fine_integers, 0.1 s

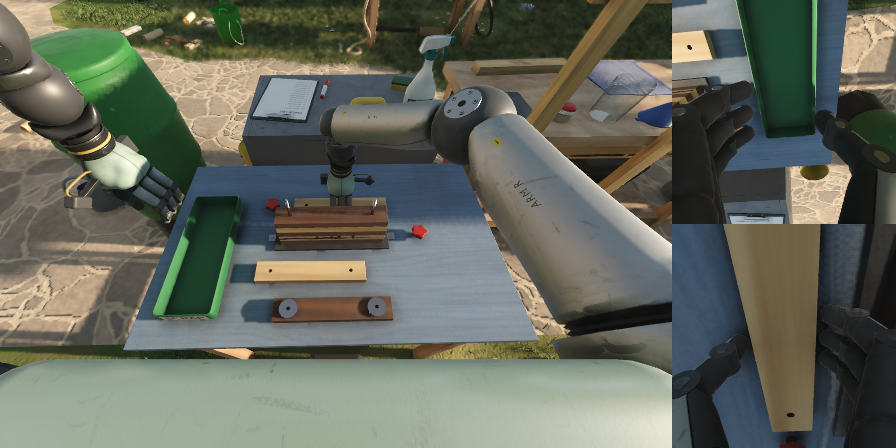R 628 -12 24, 0 0 -100, -100 -2 0, 64, tips 0 -41 144, 23 40 146, 0 40 147, -23 40 146. L 441 376 253, 0 0 -100, 15 99 0, 54, tips 0 37 145, 23 -35 147, 0 -35 147, -23 -35 147. Base. Head 0 56. Camera 127 3 656, 56 0 -83, 0 -100 0
62768,-1216,2429,-22401,22006,-28,6351,0,-4141,14440,2303,3978,14647,0,3980,14672,-2303,3991,14625,44064,37636,25329,2427,31282,22,5401,0,3654,14498,2303,-3492,14662,0,-3517,14702,-2303,-3514,14694,0,0,0,-1,9763

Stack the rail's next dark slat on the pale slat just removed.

62715,-1301,4628,-22399,22013,-28,6465,0,-4166,14444,2303,4064,14648,0,4033,14673,-2303,4076,14626,44054,37645,25332,2428,31281,42,5412,0,3734,14522,2303,-3543,14664,0,-3481,14698,-2303,-3503,14701,14,1,0,-1,9758
